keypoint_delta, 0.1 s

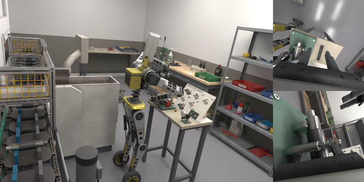R 387 792 2115, 56 22 80, 23 -97 10, 64. L 403 666 2294, 3 100 -5, 83 1 55, 46. Base. Camera 862, 4 33 94, 99 -12 0

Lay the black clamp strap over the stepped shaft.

R494493486495501503495501504 L529541477507498489507498489 B500500500
